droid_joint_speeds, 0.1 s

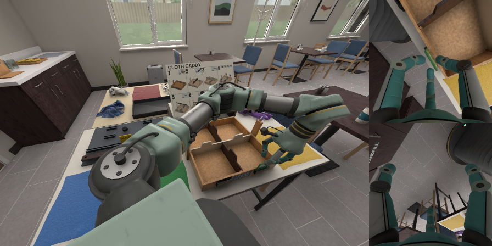R joints -2 126 4 120 -83 88 92, 335 -408 241, 0 0 -100, 0 100 0, 142, tips 0 -82 147, 71 41 147, -71 41 147. L joints 90 25 -84 87 -134 134 87, 500 136 118, -19 11 -98, 28 96 5, 25, tips 0 21 147, 18 -10 146, -18 -10 146. Torso joints 351. Base. Head 58 40. Camera 70 70 545, 40 65 -64, 85 -53 0

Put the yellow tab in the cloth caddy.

[0.00, 0.00, 0.00, 0.00, 0.00, 0.00, 0.00, 0.00, 0.000, 0.000, 0.000, 0.000, 0.000, 0.000, 0.000, 0.000, 0.000, 0.13, 0.43, -0.06, 0.33, 0.15, -0.11, -0.59, 0.82, 0.000, 0.000, 0.000, 0.000, 0.000, 0.000, 0.000, 0.000, 0.000, 0.000, 0.000, 0.000, 0.00, 0.00, 0.00]
